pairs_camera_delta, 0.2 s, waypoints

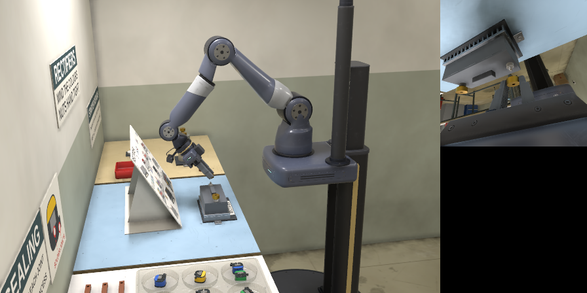R -39 102 1800, 66 72 21, 3 -31 95, 24. Base. Camera 771, -2 -95 -31

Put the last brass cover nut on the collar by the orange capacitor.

position x=-1 y=+8 z=+2 rotation rx=-0.1 ry=+0.1 rz=-0.2 grip=-24 | base forward=+0 left=+0 turn_left=+0.0
